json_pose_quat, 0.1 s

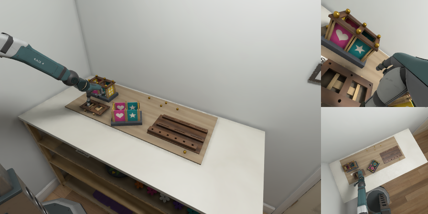R 157 -597 98, 3 -4 -100, 10 -99 4, 72, tips 15 -12 123, 15 106 124, 6 43 74. Base. Camera -688 -236 724, 53 -58 -62, -71 -70 4
{"arm": {"position": [0.157, -0.597, 0.098], "rotation": [0.021, 0.998, 0.051, 0.014], "gripper": 0.072, "thumb": [0.015, -0.012, 0.123], "index": [0.015, 0.106, 0.124], "middle": [0.006, 0.043, 0.074]}, "base": [0.000, 0.000, 0.000]}

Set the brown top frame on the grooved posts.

{"arm": {"position": [0.182, -0.593, 0.084], "rotation": [0.009, 0.992, 0.121, -0.022], "thumb": [0.016, -0.012, 0.123], "index": [0.016, 0.106, 0.124], "middle": [0.007, 0.043, 0.075]}}
